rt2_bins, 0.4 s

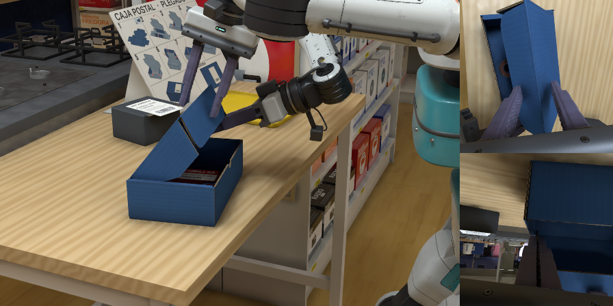R 524 -24 102, 91 -5 -41, 7 100 5, 2. L 522 58 175, 31 0 -95, 95 -1 31, 49. Base. Camera 226 1190 533, 19 -91 -36, -98 -21 -1

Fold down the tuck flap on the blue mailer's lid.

0 128 128 128 128 128 128 223 139 128 126 128 127 128 158 128 128 128
